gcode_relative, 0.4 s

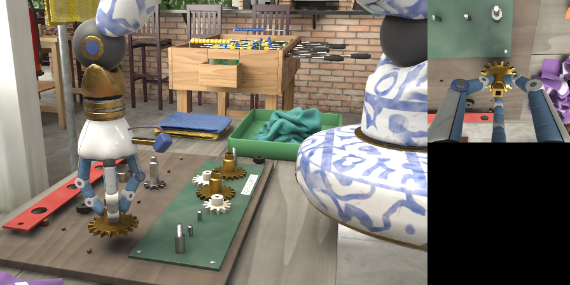R 498 199 85, -1 0 -100, 50 86 0, 20, tips 0 -18 146, 15 8 146, -16 9 146. Base. Camera 170 784 397, 26 -92 -30, -96 -27 0

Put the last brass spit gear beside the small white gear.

G91 G1 X-65.0 Y-66.6 Z4.3 A0.2 B0.1 C-6.2 S4.9
